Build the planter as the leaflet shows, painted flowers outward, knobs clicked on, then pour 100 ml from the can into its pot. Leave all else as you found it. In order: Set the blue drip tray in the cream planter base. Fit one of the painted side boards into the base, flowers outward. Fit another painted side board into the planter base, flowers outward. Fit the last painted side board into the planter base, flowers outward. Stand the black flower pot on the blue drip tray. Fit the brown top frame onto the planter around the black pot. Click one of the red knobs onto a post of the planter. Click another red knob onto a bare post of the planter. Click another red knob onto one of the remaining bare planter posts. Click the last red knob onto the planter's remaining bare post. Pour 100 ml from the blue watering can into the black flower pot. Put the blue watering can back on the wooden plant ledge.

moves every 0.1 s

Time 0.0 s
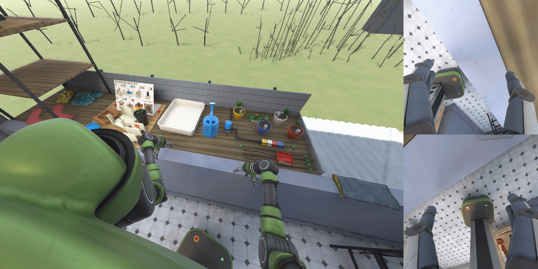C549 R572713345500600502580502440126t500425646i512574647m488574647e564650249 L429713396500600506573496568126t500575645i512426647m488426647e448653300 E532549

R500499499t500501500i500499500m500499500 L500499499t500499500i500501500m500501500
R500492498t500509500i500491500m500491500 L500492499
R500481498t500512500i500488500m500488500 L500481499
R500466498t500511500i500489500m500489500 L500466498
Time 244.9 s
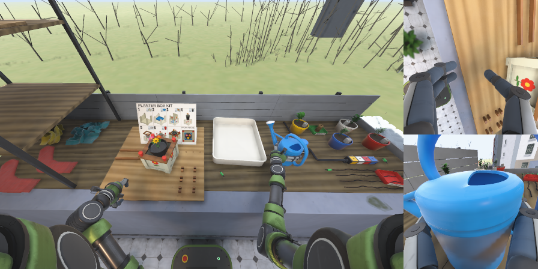C546 R642674387584511554554500416126t500426645i512573646m488571647e567656266 L403667316482591537530469590050t500534646i512467647m488467646e465655225 E500546

Rt500484492i500518491m500516493
Rt500481490i500518491m500518491
R499500499t500486492i500510495m500516491
R500500499t500499500i500499501m500503498
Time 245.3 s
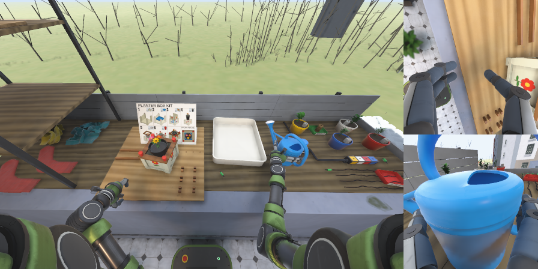C546 R641674387584511554554500416126t500408636i512590638m488588639e566656266 L403667316482591537530469590050t500534646i512467647m488467646e465655225 E500546

Rt500506504i500494503m500497502
Rt500509505i500494503m500493504
Rt500506503i500496502
Rm500497502
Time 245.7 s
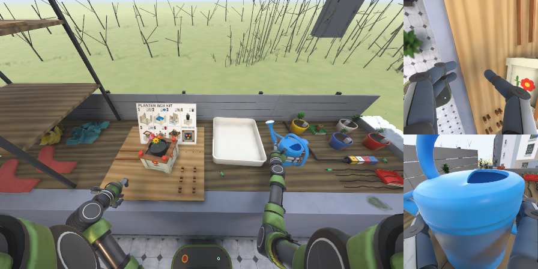C546 R641674387584511554554500416126t500415640i512584641m488585641e567656266 L403667316482591537530469590050t500534646i512467647m488467646e465655225 E500546

hold
hold
hold
hold
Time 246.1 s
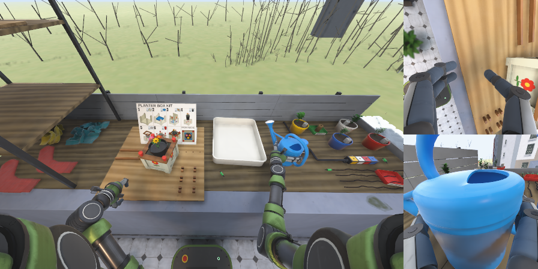C546 R642674387584511554554500416126t500415641i512584642m488584642e567656266 L403667316482591537530469590050t500534646i512467647m488467646e465655225 E500546

hold
hold
R493498495
R485497490
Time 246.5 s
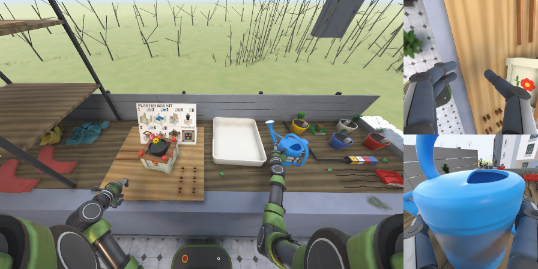C546 R641674387584511554554500416126t500415641i512583642m488584642e566656265 L403667316482591537530469590050t500534646i512467647m488467646e465655225 E500546

R476496484
R469495479
R463494475
R459493473
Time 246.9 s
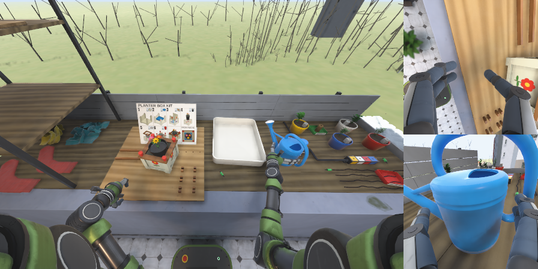C546 R635673383583511554554500416126t500415641i512583642m488584642e562658258 L403667316482591537530469590050t500534646i512467647m488467646e465655225 E500546

R462493475
R469494480
R480496487
hold
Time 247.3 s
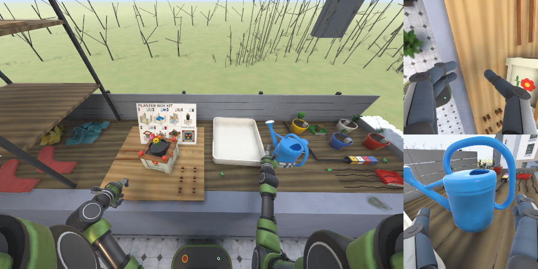C546 R623672375583511554554500416126t500415641i512583642m488584642e558659249 L403667317482591537530469590050t500534646i512467647m488467646e465655225 E500546

hold
R499499498
hold
hold
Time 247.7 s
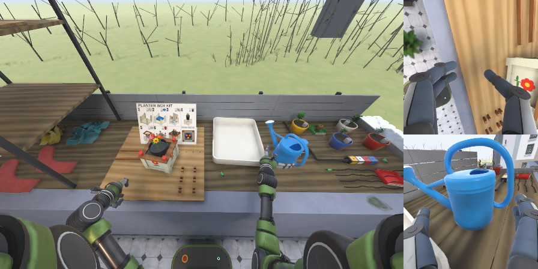C546 R622672375584511554554500416126t500415641i512583642m488584642e557659248 L403667317482591537530469590050t500534646i512467647m488467646e465655225 E500546

hold
hold
hold
hold
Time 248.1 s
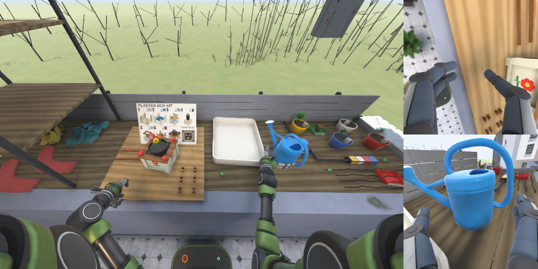C546 R622672375584511554554500416126t500415641i512583642m488584642e557659248 L403667317482591537530469590050t500534646i512467647m488467646e465655225 E500546

hold
hold
hold
hold
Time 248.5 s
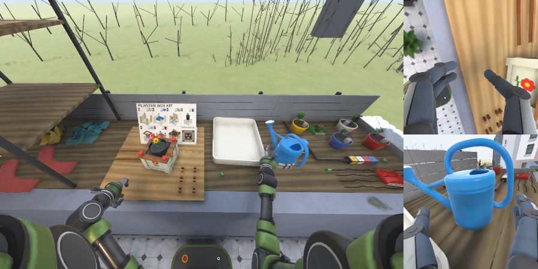C546 R622672375584511554554500416126t500415641i512583642m488584642e557659248 L403667317482591537530469590050t500534646i512467647m488467646e465655225 E500546

hold
hold
hold
hold
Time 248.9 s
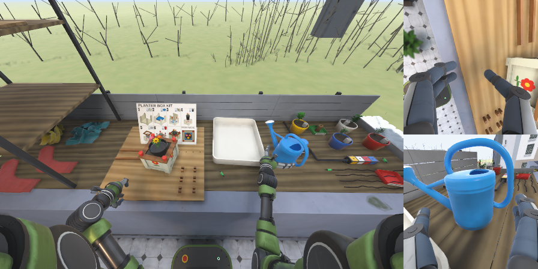C546 R622672375584511554554500416126t500415641i512583642m488584642e557659248 L403667317482591537530469590050t500534646i512467647m488467646e465655225 E500546

hold
hold
hold
hold
